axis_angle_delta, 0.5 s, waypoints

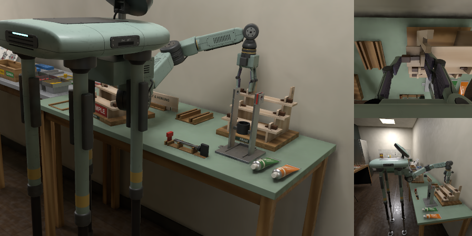R 731 -206 195, 0 0 -100, 0 -100 0, 57. Base. Camera -846 -1045 594, 75 58 -31, 62 -78 6

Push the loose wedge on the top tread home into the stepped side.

position: 0.1 -1.1 0.0; rotation: -0.04 -0.99 -0.17 0.2; gripper: 2.0
base: 0.0 0.0 0.0
